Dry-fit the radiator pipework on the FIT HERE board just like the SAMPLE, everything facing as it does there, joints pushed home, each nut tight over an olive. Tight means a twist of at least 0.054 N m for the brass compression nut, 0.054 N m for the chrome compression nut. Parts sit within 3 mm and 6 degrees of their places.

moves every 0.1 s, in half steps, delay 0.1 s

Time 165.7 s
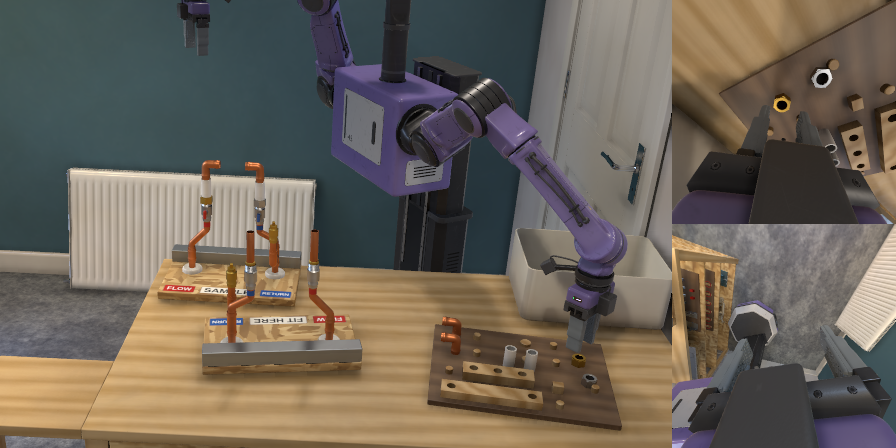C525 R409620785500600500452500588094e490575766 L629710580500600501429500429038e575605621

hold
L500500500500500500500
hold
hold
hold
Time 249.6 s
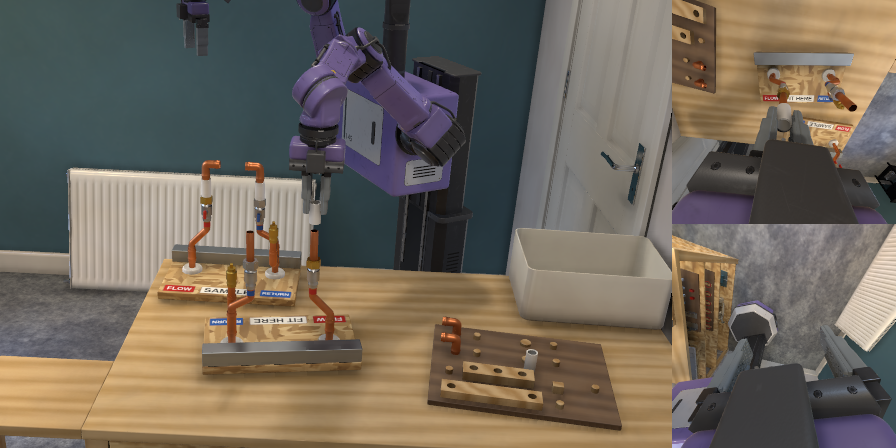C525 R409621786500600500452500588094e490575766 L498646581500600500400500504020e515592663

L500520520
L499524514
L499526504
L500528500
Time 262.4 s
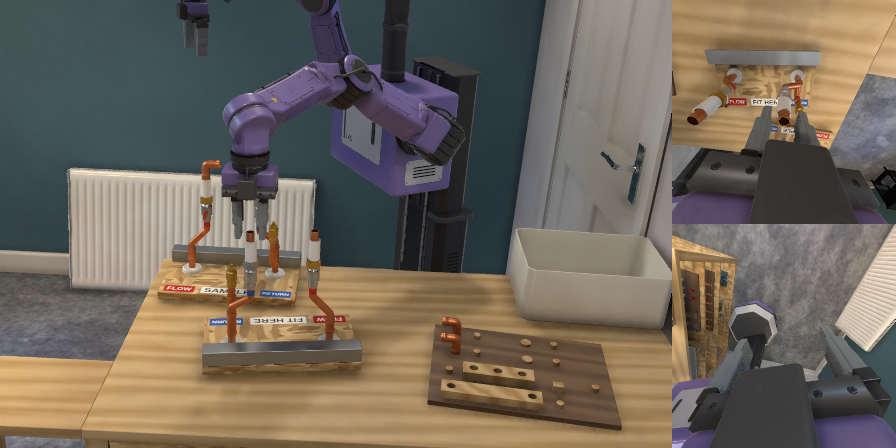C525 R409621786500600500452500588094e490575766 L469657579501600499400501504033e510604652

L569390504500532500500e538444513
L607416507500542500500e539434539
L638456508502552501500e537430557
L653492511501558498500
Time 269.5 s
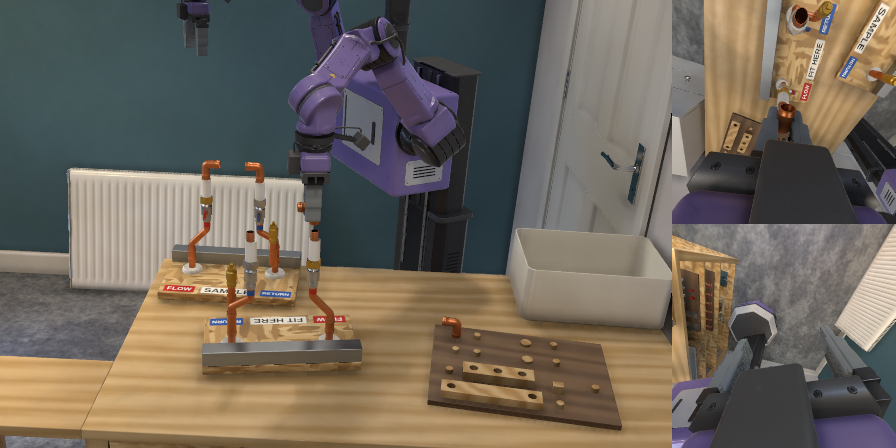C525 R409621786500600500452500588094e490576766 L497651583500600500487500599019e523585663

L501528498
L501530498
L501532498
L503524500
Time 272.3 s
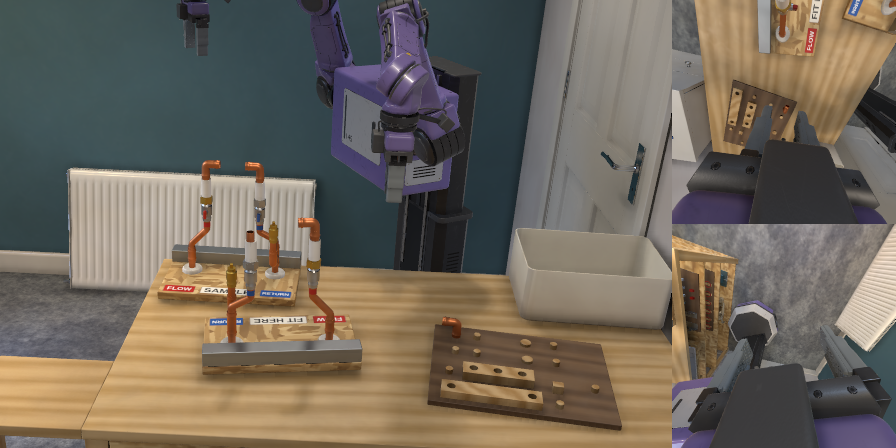C525 R409621786500600500452500588094e490575766 L539646593500600500499500600033e537575675

L601626525498514499500e483512473
L593632522498514499500e485514456
L585638520500512497500
L577642517500512497500
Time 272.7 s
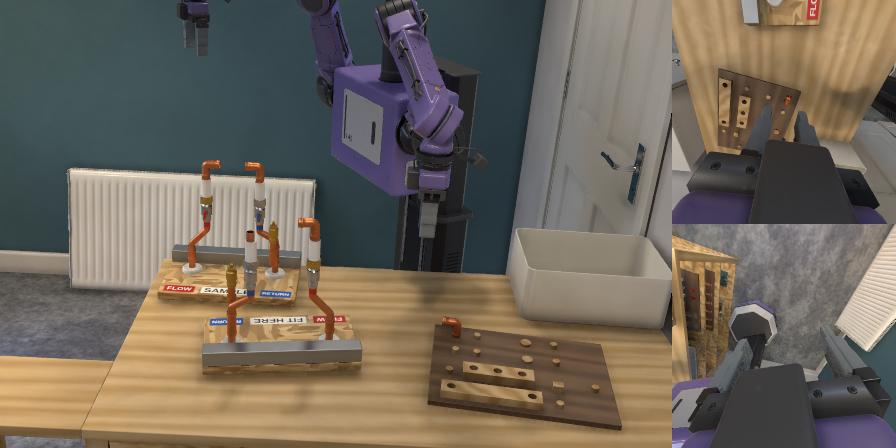C525 R409621786500600500452500588094e490575766 L553663596499600500506500600033e536576672

L573646516500510497500
L565646516498510499500e534522403
L558642516498508499500
L545620513
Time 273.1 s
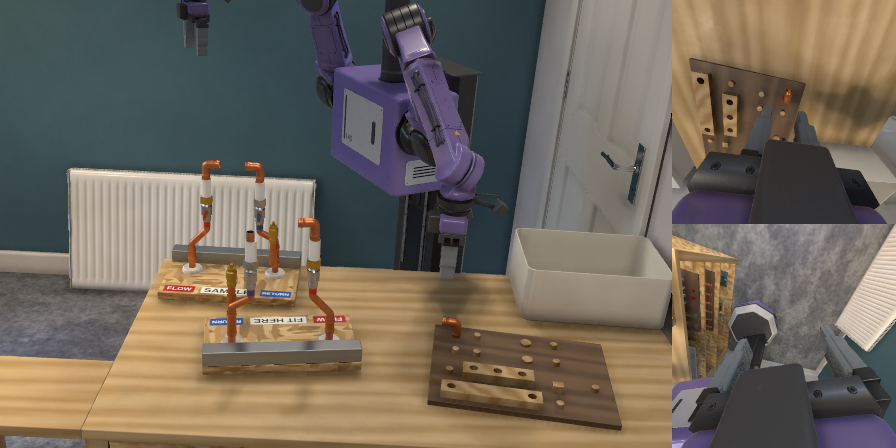C525 R409621786500600500452500588094e490575766 L566689599499600500513500599033e541579654

L531590508
L518552506
hold
hold
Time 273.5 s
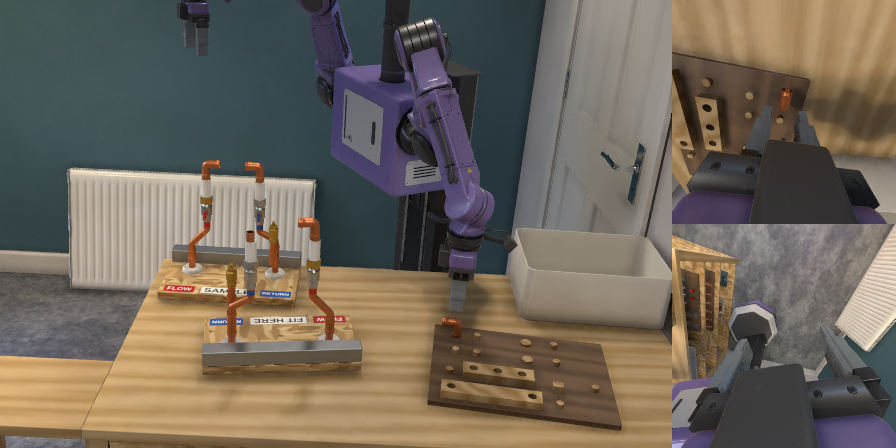C525 R409621785500600500452500588094e490575766 L571703600499600500514500599033e546582646

hold
L500500500
hold
hold
hold
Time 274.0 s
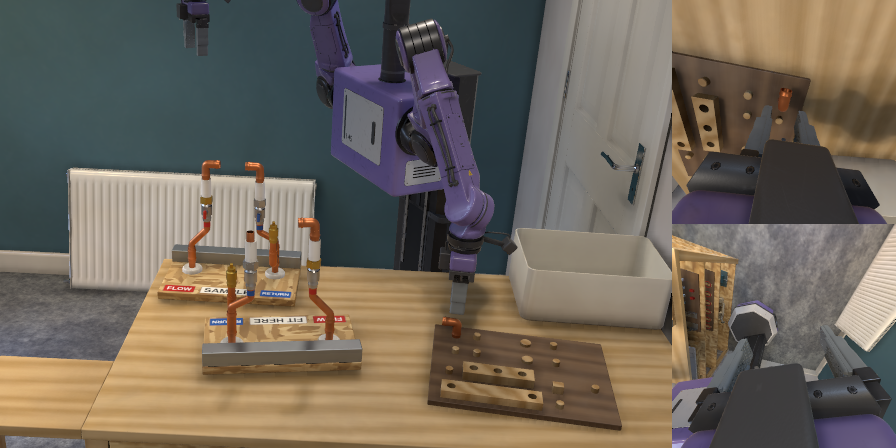C525 R409621786500600500452500588094e490575766 L571704601500600500514500599033e546582645

L501500498
hold
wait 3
L500512500499500482500
L498526499495500466500
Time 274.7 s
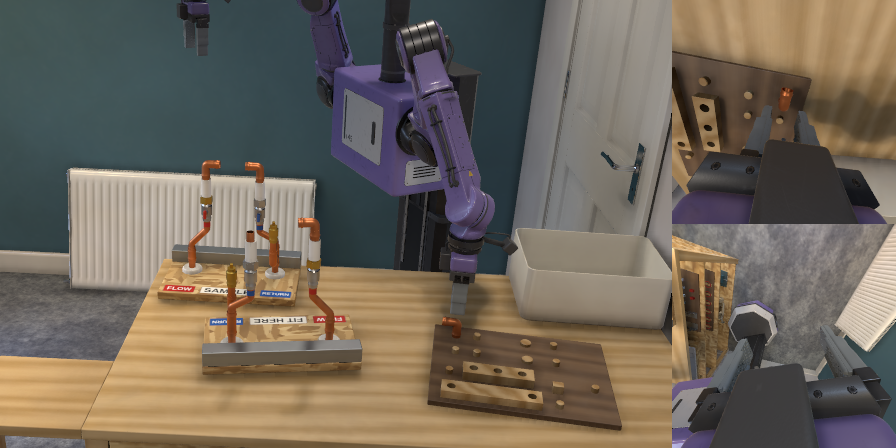C525 R409621786500600500452500588094e490575766 L571704601500600500514500599033e546582645

L498550499494500461500
L498564499495500469500
L500562500
L503548500e487532470
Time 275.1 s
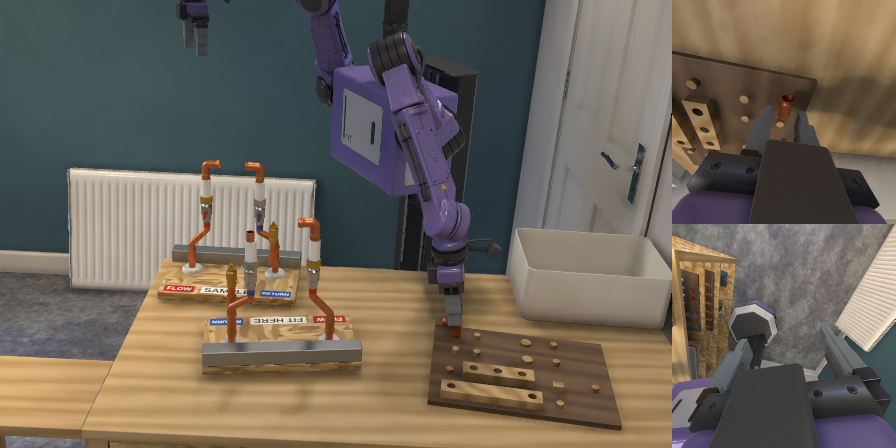C525 R409621786500600500452500588094e490575766 L571712600519598497514500599033e533589643

L502528501
hold
hold
L499500502
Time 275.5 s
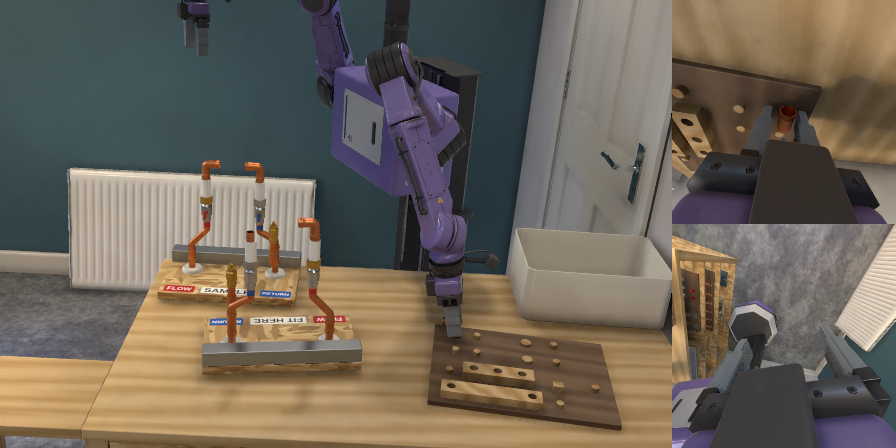C525 R409621786500600500452500588094e490575766 L571717600521598497514500599033e532593639

hold
hold
L501500498500500500467
L500500500
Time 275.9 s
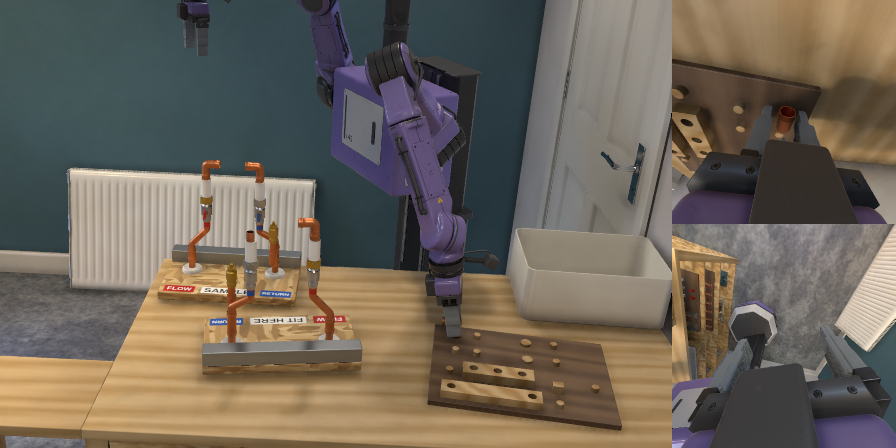C525 R409621786500600500452500588094e490575766 L571717600521598497514500599033e532593639

hold
hold
L500494500
L500482500
L498458499499498502500
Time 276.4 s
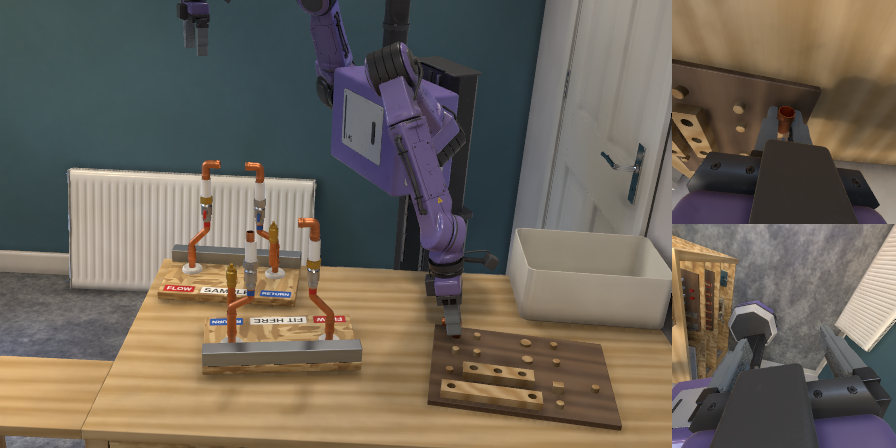C525 R409621786500600500452500588094e490575766 L571716600521598497514500599019e532593640

L494428498497490500500
L481400496495472504500
L462378494490446507500e453470597
L443368490486420512500e448480604
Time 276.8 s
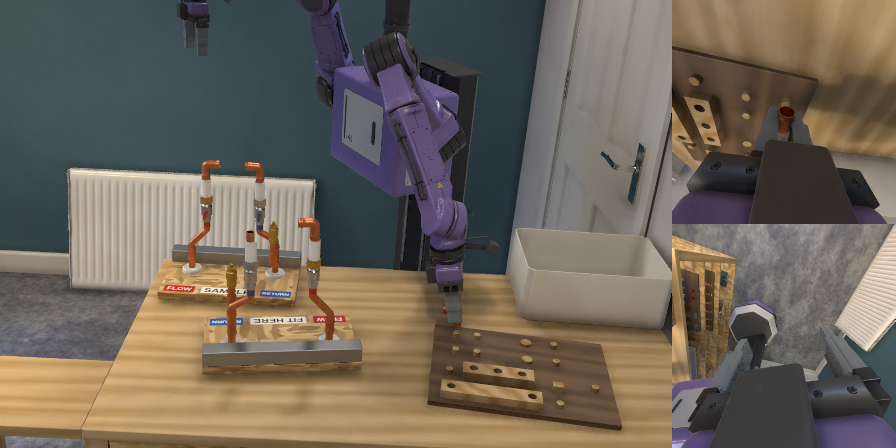C525 R409621785500600500452500588094e490575766 L570707600520598497510502600019e530589647

L425364484484400515500e447490602
L413366483484386518500e458498591
L405370480486376519500e466502577
L403376480489372522500e476502562
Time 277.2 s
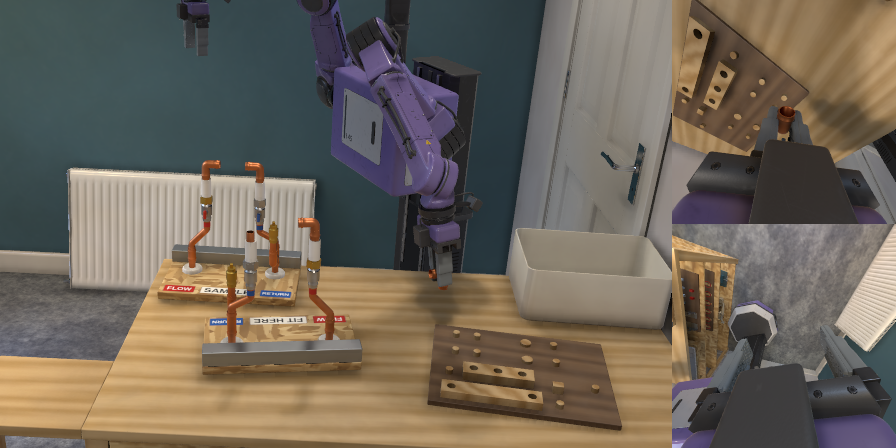C525 R409621786500600500452500588094e490575766 L558683598513599496452510587019e520586667

L400384481492370521500e483504547
L398392479495370521500e489502534
L397398478497370520500e495500524
L392404478500370520500e499498514
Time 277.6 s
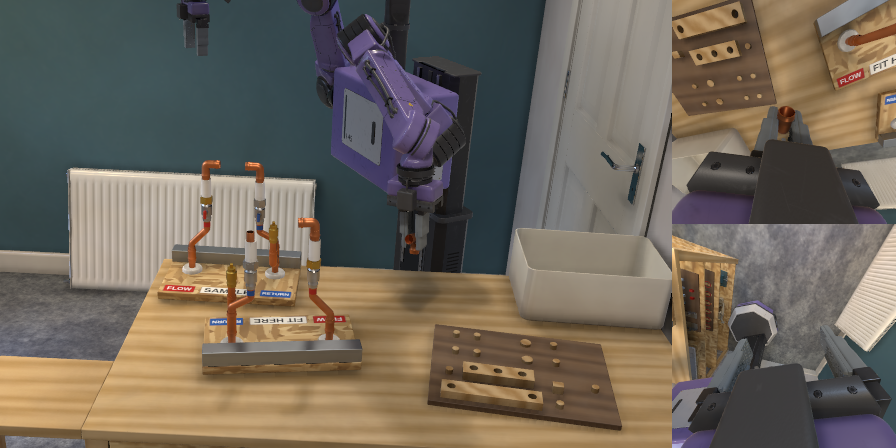C525 R409621786500600500452500588094e490575766 L542664594504600497406505533019e517587674

L389408478502370521500e501498506
L385414477505368521500e501498498
L379420475507368520500e503498490
L371428472510370520500e504500481
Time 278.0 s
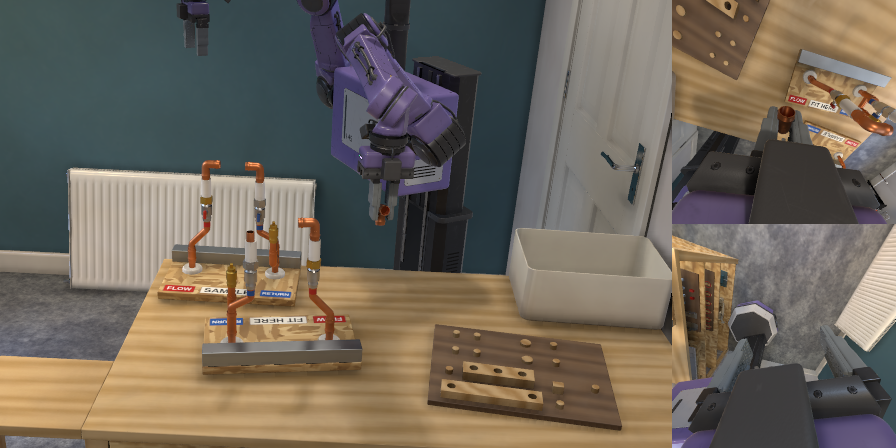C525 R409621786500600500452500588094e490575766 L526650591496600497405496470019e517587675

L363438471513372520500e503504472
L354454469513376520500e497510463
L345472467516382519500e491520456
L342502468517390517500e480532450
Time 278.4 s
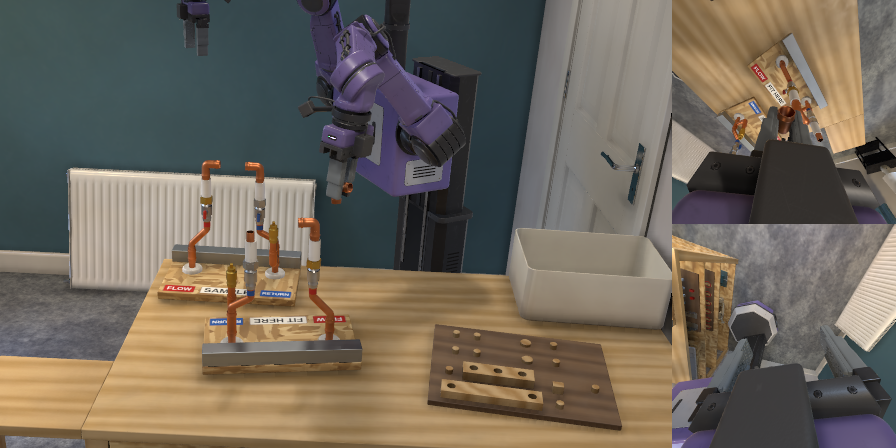C525 R409621786500600500452500588094e490575766 L505639586488599498450492414019e517587671

L345534467517402517500e472544447
L366556473512426514500e469546455
L401562479508456509500e472544467
L438548486
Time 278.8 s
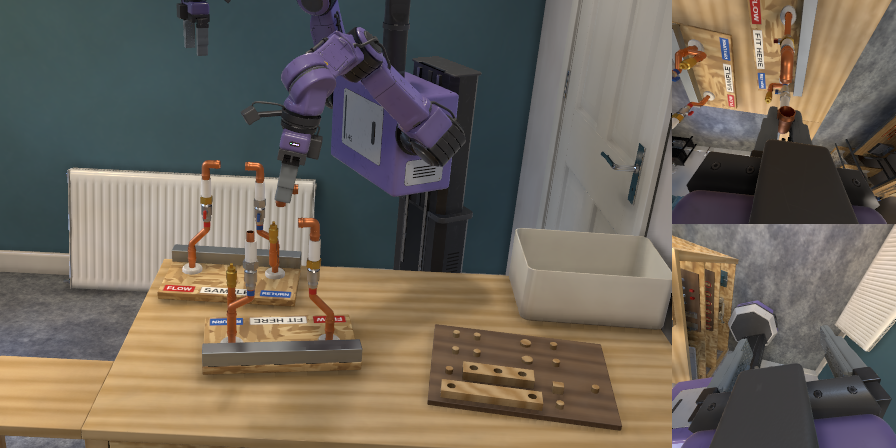C525 R409621786500600500452500588094e490575766 L478643581481598498508499400019e513595662

L470528493
hold
hold
hold
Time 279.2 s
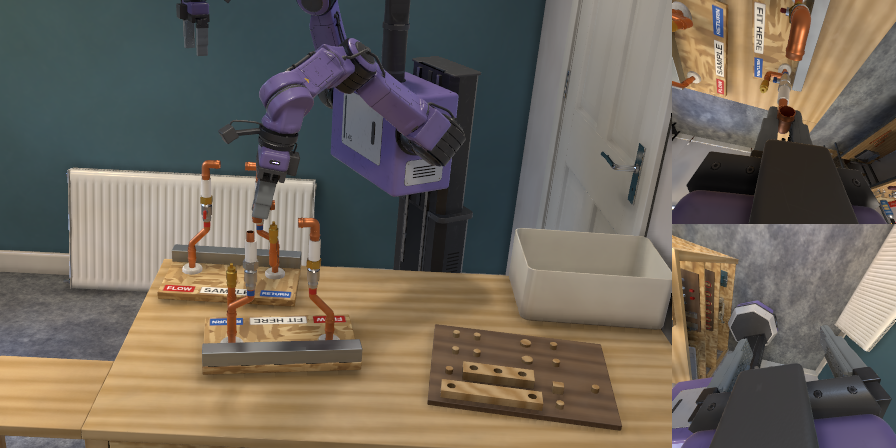C525 R409621786500600500452500588094e490575766 L473648579480598498513500401019e511597660

hold
L488506499
L480514497
L480520497
L487524498
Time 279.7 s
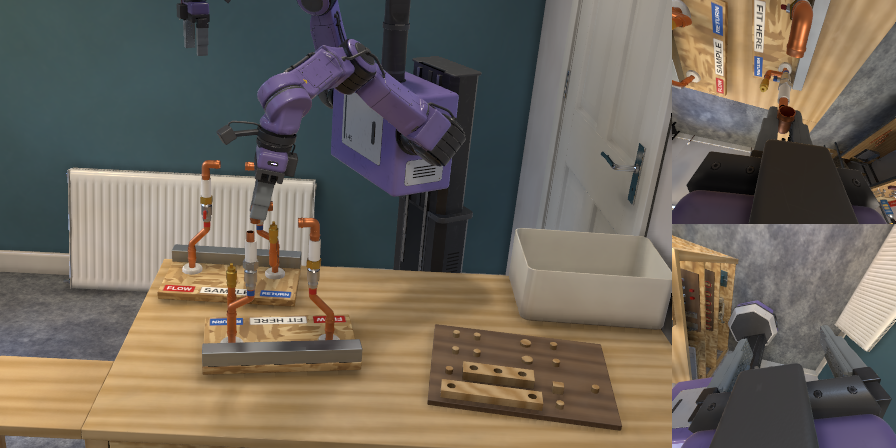C525 R409621786500600500452500588094e490575766 L471649579480598498513500401019e511598659

L496526499
L500526500
L500530500
L503532500
